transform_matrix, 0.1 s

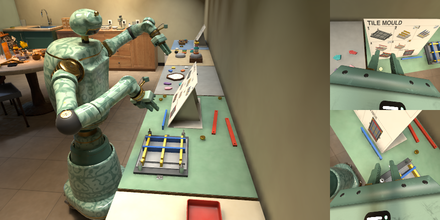R 473 -184 153, 46 46 -76, 88 -37 30, 26. L 506 253 334, 62 -19 -76, -30 -95 -1, 30. Base. Camera 641 -1182 652, -10 89 -45, 99 10 -2
right matrix: 0.145 0.877 0.458 0.473 0.809 -0.372 0.455 -0.184 0.570 0.305 -0.763 0.153; gripper: 0.026
left matrix: 0.728 -0.301 0.617 0.506 -0.233 -0.954 -0.190 0.253 0.645 -0.006 -0.764 0.334; gripper: 0.030
base: 0.000 0.000 0.000

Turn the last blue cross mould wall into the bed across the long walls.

right matrix: 0.006 0.912 0.410 0.479 0.829 -0.233 0.508 -0.158 0.559 0.337 -0.758 0.123
left matrix: 0.727 -0.301 0.617 0.506 -0.233 -0.954 -0.191 0.253 0.645 -0.005 -0.764 0.334
